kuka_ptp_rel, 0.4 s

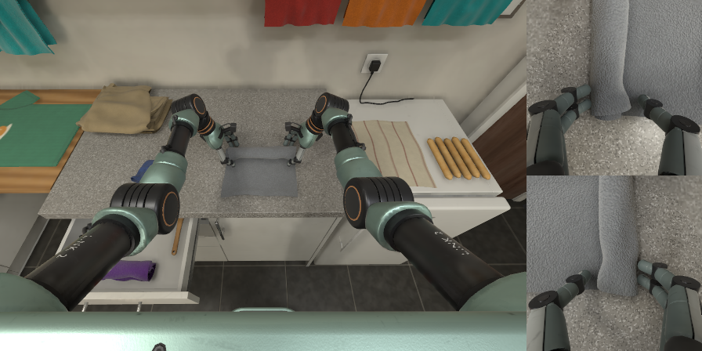R joints 47 -5 40 20 -82 1, 658 -94 176, 7 40 -91, 100 0 7, 66, tips 0 -42 146, 12 41 146, -12 41 147. L joints 45 -3 44 22 -84 0, 655 108 177, 8 -41 -91, -100 0 -8, 66, tips 0 42 145, 12 -41 147, -12 -41 147. Torso joints 840. Base. Head 0 56. Camera 127 0 829, 55 0 -83, 0 -100 0

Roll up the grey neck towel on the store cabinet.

R: PTP_REL {A1 -0.40, A2 0.07, A3 0.64, A4 0.02, A5 -0.26, A6 0.01}
R: GRIP(66.2)
L: PTP_REL {A1 -0.37, A2 0.00, A3 0.79, A4 -0.03, A5 -0.40, A6 0.14}
L: GRIP(66.2)
